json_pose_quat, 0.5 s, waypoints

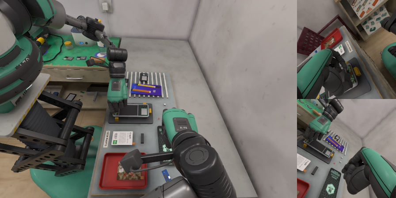R 533 -145 181, 0 26 -97, 1 97 26, 0, tips 21 44 81, 18 47 124, 6 44 74, -10 40 66, -22 38 60. L 354 28 56, 0 0 -100, -1 100 0, 5, tips 17 -32 106, 18 -61 108, 6 -43 74, -10 -40 66, -21 -39 60. Base. Camera 457 -335 538, 6 65 -75, 100 -2 6
{"right": {"position": [0.533, -0.145, 0.181], "rotation": [0.002, -0.006, -0.991, -0.130], "gripper": 0.000, "thumb": [0.021, 0.044, 0.081], "index": [0.018, 0.047, 0.124], "middle": [0.006, 0.044, 0.074], "ring": [-0.010, 0.040, 0.066], "little": [-0.022, 0.038, 0.060]}, "left": {"position": [0.354, 0.028, 0.056], "rotation": [0.002, -0.004, 1.000, -0.002], "gripper": 0.005, "thumb": [0.017, -0.032, 0.106], "index": [0.018, -0.061, 0.108], "middle": [0.006, -0.043, 0.074], "ring": [-0.010, -0.040, 0.066], "little": [-0.021, -0.039, 0.060]}, "base": [0.000, 0.000, 0.000]}

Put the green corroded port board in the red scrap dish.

{"right": {"rotation": [0.002, -0.006, -0.991, -0.131], "index": [0.018, 0.048, 0.125], "little": [-0.022, 0.038, 0.059]}, "left": {"position": [0.353, 0.030, 0.037], "rotation": [0.001, 0.051, 0.999, -0.002], "gripper": 0.006, "thumb": [0.017, -0.032, 0.107], "index": [0.018, -0.062, 0.108], "ring": [-0.010, -0.040, 0.065], "little": [-0.021, -0.039, 0.059]}}
